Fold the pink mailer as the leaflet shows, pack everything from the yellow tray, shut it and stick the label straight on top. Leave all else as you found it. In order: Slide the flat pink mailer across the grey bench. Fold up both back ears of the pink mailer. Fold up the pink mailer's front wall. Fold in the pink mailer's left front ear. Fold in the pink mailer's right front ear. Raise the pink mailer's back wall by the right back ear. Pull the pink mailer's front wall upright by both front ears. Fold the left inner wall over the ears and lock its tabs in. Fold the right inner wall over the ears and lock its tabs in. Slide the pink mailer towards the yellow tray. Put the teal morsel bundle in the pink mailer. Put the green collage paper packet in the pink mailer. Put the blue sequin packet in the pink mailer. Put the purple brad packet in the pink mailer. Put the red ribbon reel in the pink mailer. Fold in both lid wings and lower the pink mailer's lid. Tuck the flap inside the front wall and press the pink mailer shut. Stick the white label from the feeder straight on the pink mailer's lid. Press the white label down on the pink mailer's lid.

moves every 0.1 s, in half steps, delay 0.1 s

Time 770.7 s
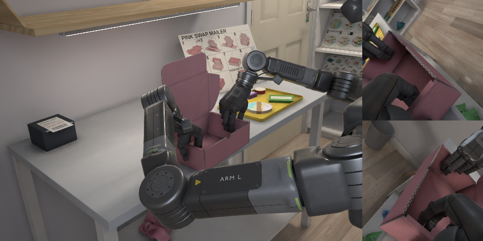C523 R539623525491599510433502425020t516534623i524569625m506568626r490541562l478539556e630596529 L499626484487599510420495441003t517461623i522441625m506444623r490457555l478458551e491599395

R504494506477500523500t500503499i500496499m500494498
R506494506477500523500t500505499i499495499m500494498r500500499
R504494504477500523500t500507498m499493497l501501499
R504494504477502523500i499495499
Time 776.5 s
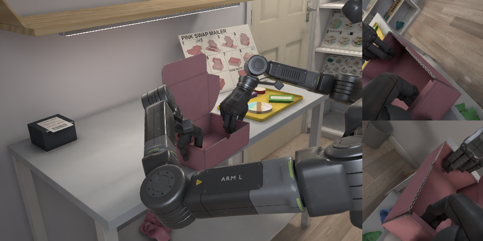C523 R539626525492599514434505426005t516537623i522557623m506557623r490543554l478542551e629596529 L499627484487599509420495441003t517461623i522442625m506445623r490456555l478458551e491599395

Rt503532484i499489496m499488494
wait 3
R500500498 L500508494
R500492500 L500494496
L502492498
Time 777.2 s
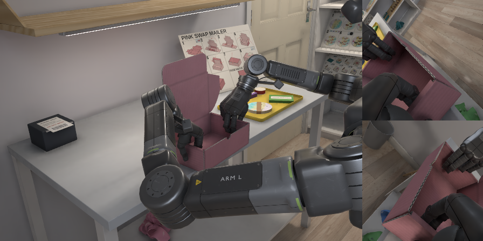C523 R539626526492599514434505425004t516538623i523557624m506557623r490543554l478542551e629596529 L499626484487599509420494441003t517461623i522441625m506444623r490457556l478458551e491599395

R502492498 L502492496500500498500
hold
hold
hold
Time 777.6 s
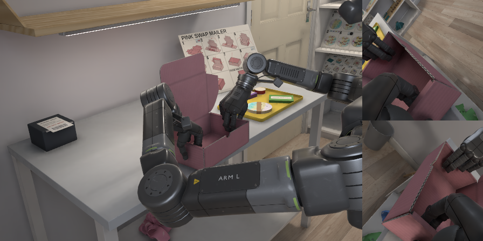C523 R539625525493599513434505425004t516538623i523557624m506557624r490543556l478542551e630596529 L499625484488599508420495441003t517461623i522441625m506444623r490457556l478458551e490599395

hold
hold
R502502498
R504502498 L502500496
hold
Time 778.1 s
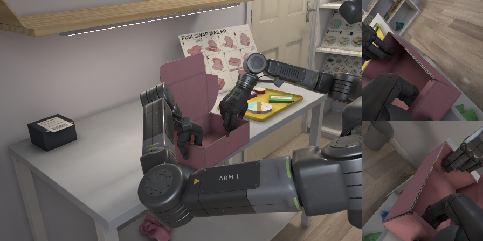C523 R539625525493599513434505425004t516538623i523557624m506557624r490543555l478542551e630596529 L499625484488599508420495441003t517461623i522441625m506444623r490457556l478458551e490599395

hold
L500500498
hold
B503497500
B511489500
Rt503530485i498488495 B523477501
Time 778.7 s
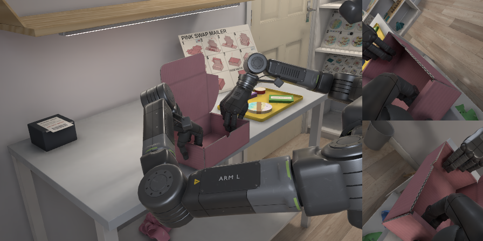C523 R539625527493599514434506425004t516539623i523557624m506557624r490543556l478542551e630596532 L499625485488599509420496441003t517461623i522441625m506444623r490457556l478458551e490599398

B532467501
B537462500
B536463500
B530469500
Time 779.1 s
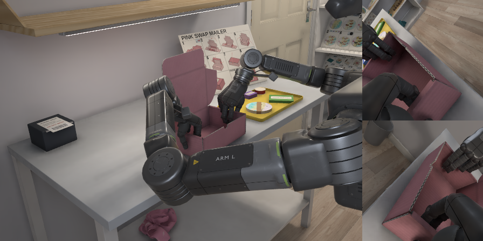C523 R539625549492599513434505425004t516538623i524557624m506557624r490543555l478542551e630596552 L499626507488599508420495441003t517461623i522441625m506444623r490457556l478458551e491599418

B520480501
B509491500
R500498492
hold
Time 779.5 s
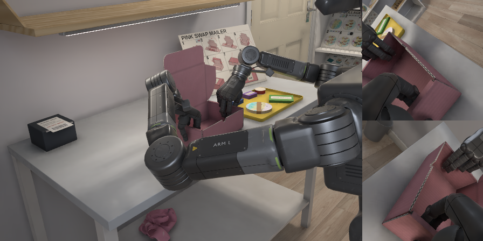C523 R539625556492599514434505425004t516539623i524557624m506557624r490543555l478542551e630596560 L500625514488599508420495441003t517461623i522441625m506444623r490457556l478458551e491599425

hold
hold
hold
hold
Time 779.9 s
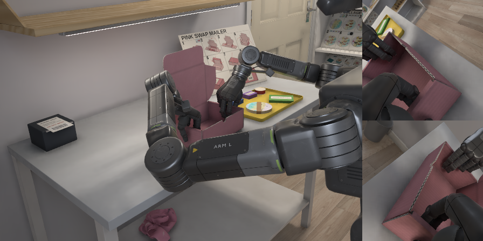C523 R539625555492599513434505425004t516539623i524557624m506557624r490543555l478542551e630596559 L499626513488599508420495441003t517461623i522441625m506444623r490457556l478458551e491599425

Ri497487494m500487493
hold
hold
R502498498500500500500t502521491i499491497m498491496 Lt501479491i499511496m499508496
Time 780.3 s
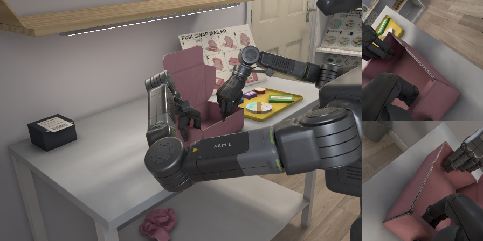C523 R539625555492599514434505425004t516539623i522557624m508557624r490543555l478542551e630596559 L499625513488599508420495441003t517461623i522441625m506444623r490457556l478458551e491599425

Rt500506498i500497499m499497499 Lt500494498i500503499m500503499
Rt500499500i500501500m499501500 Lt500501500i500499500m500499500
Rt500499500i500501500m500501500 Lt500501500i500499500m500499500
Rt500499500i500502500m500502500 Lt500502500i500498500m500498500
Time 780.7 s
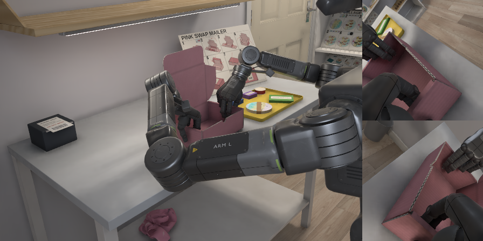C523 R539625555492599514434505425008t516536624i523559624m507559624r490543556l478542551e630596559 L499626513488599508420495441007t518463624i522439625m506442624r490457556l478458551e491599425

Rt500498500i500502500m500502500 Lt500502500i500498500m500498500
Rt500492500i500507500m500507500r500499502l500499501 Lt499508500i500494500m500493500r500501502l500501501
Rt499486500i500513501m500514500r500498504l501498503 Lt498513501i500487500m500486501l501502503
Rm500511501r500499503l501498506 Lt498512501i501490500m500489501r500502506l501502506
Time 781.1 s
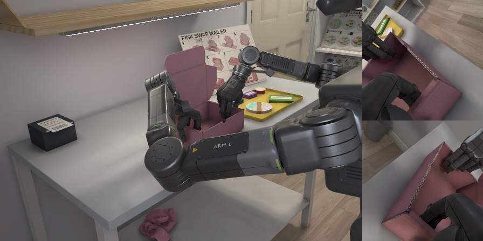C523 R539625555492599514434505425022t516529624i523566625m507566624r490542558l478541552e630596559 L499626513488599508420495441021t517470624i522432625m506435624r490458558l478459552e491599425

Ri501506501m500505501r500499506l500500504 Li501496500r500501504l500500504
R500498498i501500500r500499506l500500503 Li501501500l500500502
Rl500500502 Lt499502500r500500503l500500502
Ri500499500r500499504 Lr500500503
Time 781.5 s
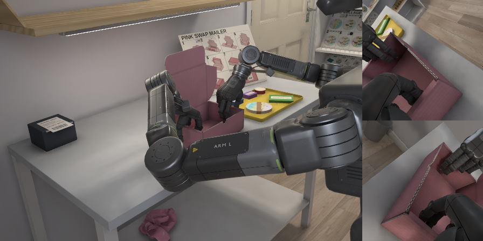C523 R539625555492599514434505425035t515522624i524571625m507571625r490540564l478540557e630596559 L499625513488599508420495441034t515478624i523428625m506429625r490459562l478460557e491599425

Rr500500504l500500502 Lr499500504
Rr500500504 Lr499500505l501500501
Rr500501504l501500501 Lr499500505l501500501
R500496500t500496501i500504500m500504500 L502496500t500503500i501497500m500496500r500500506
R500474500t500493501i500508500m500508500l501499501 L500472500t500507500i501492500m500492500r500500506l500501501
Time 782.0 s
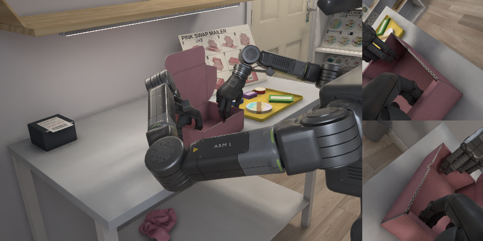C523 R539624555492599514434505425036t515521624i524572625m507572625r490540567l479540559e630596559 L499625513488599509420495441036t515479624i523428625m506428625r489460566l479460559e491599425

R500448498t500493500 L500446500t500507500
R500428496r500500499 L502426498r501500500
R502422496 L504424496r500500498
R502426498r500500498 L502428498r500500498
